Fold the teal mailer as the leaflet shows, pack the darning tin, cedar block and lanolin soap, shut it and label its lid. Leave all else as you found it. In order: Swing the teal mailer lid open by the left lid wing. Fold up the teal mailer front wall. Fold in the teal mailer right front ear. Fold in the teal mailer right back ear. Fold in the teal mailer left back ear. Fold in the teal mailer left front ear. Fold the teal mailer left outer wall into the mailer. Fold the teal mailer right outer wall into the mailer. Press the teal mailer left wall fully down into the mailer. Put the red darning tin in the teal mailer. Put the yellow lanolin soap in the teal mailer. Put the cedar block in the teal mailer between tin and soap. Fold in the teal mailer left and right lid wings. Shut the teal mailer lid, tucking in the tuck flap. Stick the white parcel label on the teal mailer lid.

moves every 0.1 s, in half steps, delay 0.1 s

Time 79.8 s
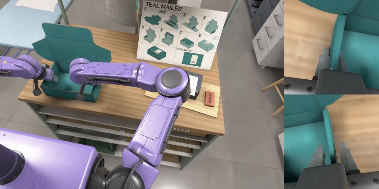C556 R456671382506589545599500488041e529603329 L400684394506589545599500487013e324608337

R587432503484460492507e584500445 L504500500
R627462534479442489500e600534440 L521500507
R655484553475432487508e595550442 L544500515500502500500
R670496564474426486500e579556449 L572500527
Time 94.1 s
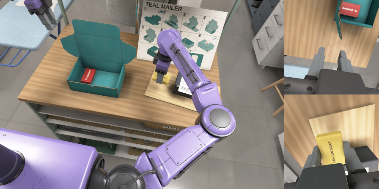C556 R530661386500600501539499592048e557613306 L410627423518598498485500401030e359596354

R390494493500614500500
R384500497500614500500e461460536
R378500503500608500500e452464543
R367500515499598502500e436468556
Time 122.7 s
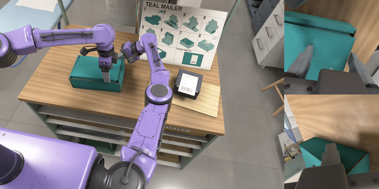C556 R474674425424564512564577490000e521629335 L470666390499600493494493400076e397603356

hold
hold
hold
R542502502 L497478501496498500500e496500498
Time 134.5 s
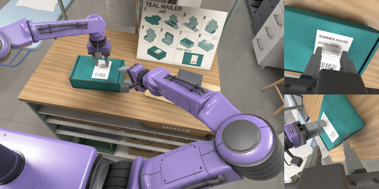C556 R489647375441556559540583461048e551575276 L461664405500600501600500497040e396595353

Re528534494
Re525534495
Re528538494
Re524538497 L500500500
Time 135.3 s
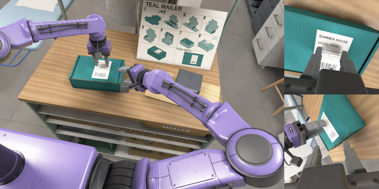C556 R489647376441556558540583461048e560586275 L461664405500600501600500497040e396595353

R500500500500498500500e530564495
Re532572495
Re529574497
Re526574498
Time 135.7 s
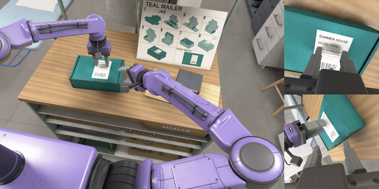C556 R488647375441556558540583461048e565598274 L461664405500600501600500497040e396595353

R513496498497502496513e523572492 L500502496
R549482490490502490500 L499508486
R577470482485502485500 L499516477
R572472484487500486500 L498524478
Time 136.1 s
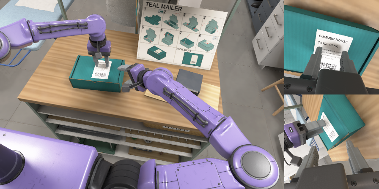C556 R490646375442558557541582460061e568606274 L461664404500600501600500497040e396594353

R543482487 L500522484e490506506
L498502490e489502503
L499484486498500499500e488490498
L497476467
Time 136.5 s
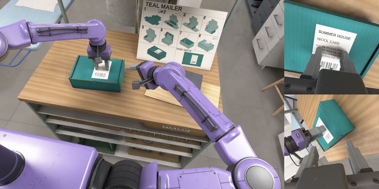C556 R499643373445564554546577455061e569610269 L461667401500600500600500497040e394594353

L498484449
L499500443
L498512453
L499524472
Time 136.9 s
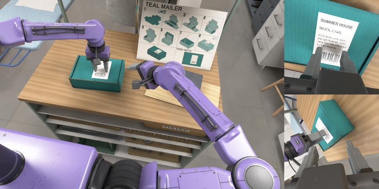C556 R499643373446564554546577455061e569610269 L461665395500600500600500497040e392590352

L499528486
L501522494
hold
hold
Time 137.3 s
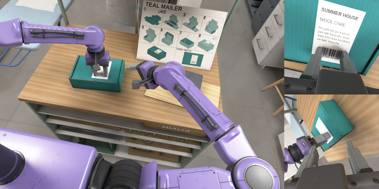C556 R499643373446564554546577455061e569609269 L461668392500600500600500497040e391589351

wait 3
R502500501
hold
R503500504
hold
hold
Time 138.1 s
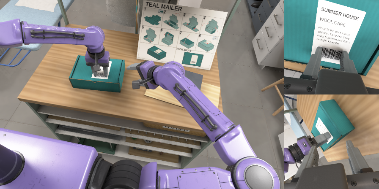C556 R499643373446564554546577455061e569609269 L461668392500600501600500497040e391589351

hold
R500500500
hold
L500498500
L499476502
L490452506501502498500e484484496
L467434514505502496500e456472493
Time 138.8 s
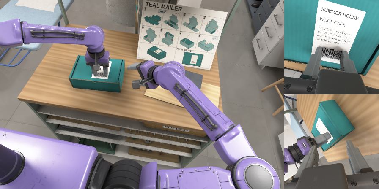C556 R499643373445564554546577455061e569609269 L461666392500600500600500497040e391588351

L438430523509504491500e422466493
R498500499 L405436533511506488500e390464489
L381442541513506484500e366468483
L365446544516508483500e352476475
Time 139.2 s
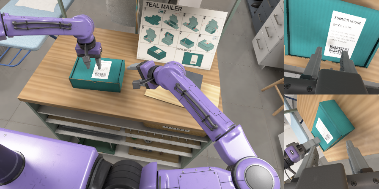C556 R499643373445564554546577455061e569609269 L449656396506600505600495494040e377583350

L361448544517508482500e349488469
L361446544518508483500e350500463
L361446544518508483500e357512458
L361446544518508483500e364522452
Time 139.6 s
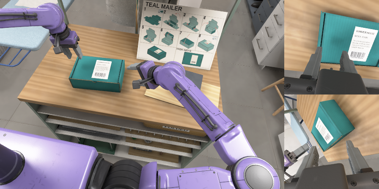C556 R499643373445564554546577455061e569609269 L431649403515598513599487490040e359581346

L372452540516506483500e381530455
L408468528511504488500
L449482516
hold
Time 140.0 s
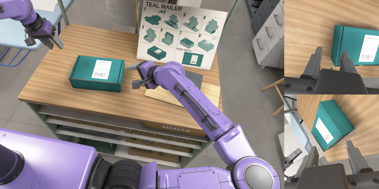C556 R499643373446564554546577455061e569609269 L412642408524595521597479485040e338585339

hold
hold
hold
hold
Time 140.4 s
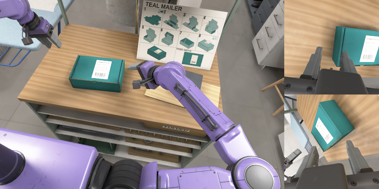C556 R499643373445564554546577455061e569609269 L411641409524595521597479485040e338586339

hold
hold
hold
hold
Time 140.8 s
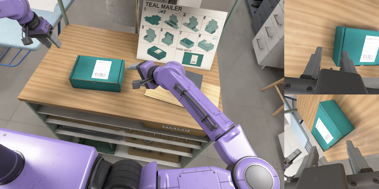C556 R499643373445564554546577455061e569609269 L411641409524595521597479485040e338586339

hold
hold
hold
hold
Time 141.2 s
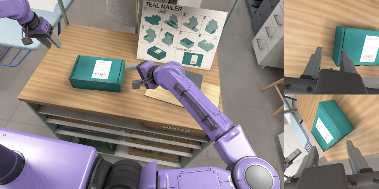C556 R499643373446564554546577455061e569609269 L411641409524595521597479485040e338586339

hold
hold
hold
hold
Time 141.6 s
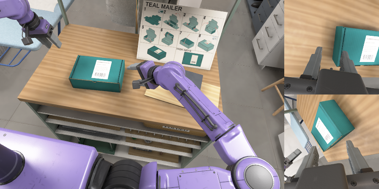C556 R499643373445564554546577455061e569609269 L411641409524595521597479485040e338586339

done
